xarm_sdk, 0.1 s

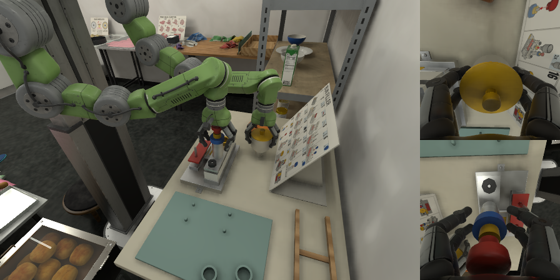R 480 13 163, 0 0 -100, -100 0 0, 61, tips 18 -39 146, 18 38 146, -18 39 147, -18 -40 146. L 615 175 83, 0 0 -100, 100 0 0, 70, tips 19 45 146, 18 -41 146, -18 -41 146, -18 45 146. Camera 683 -530 633, -31 72 -62, 93 35 -5
right.set_servo_cartesian([479.9, 12.6, 163.1, 179.8, 0.0, -90.0])
right.set_gripper_position(413)
right.move_thumb(18.4, -39.3, 146.3)
right.move_index(18.4, 38.0, 146.4)
right.move_middle(-18.4, 39.3, 146.5)
right.move_ring(-18.4, -39.8, 146.2)
left.set_servo_cartesian([614.9, 175.2, 82.9, -179.9, 0.1, 90.0])
left.set_gripper_position(472)
left.move_thumb(19.1, 45.4, 146.3)
left.move_index(18.4, -40.7, 146.3)
left.move_middle(-18.4, -41.1, 146.1)
left.move_ring(-18.4, 44.6, 146.4)

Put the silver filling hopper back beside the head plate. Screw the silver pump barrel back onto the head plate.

right.set_servo_cartesian([480.0, 12.8, 163.1, 179.7, 0.1, -90.0])
right.set_gripper_position(433)
right.move_thumb(18.3, -40.3, 146.3)
right.move_index(18.4, 39.8, 146.4)
right.move_middle(-18.4, 39.9, 145.9)
right.move_ring(-18.4, -40.1, 146.9)
left.set_servo_cartesian([615.1, 175.3, 86.2, -179.9, 0.2, 89.9])
left.set_gripper_position(371)
left.move_thumb(18.8, 29.0, 144.6)
left.move_index(19.4, -14.7, 141.3)
left.move_middle(-17.4, -15.1, 141.1)
left.move_ring(-17.4, 15.6, 141.4)
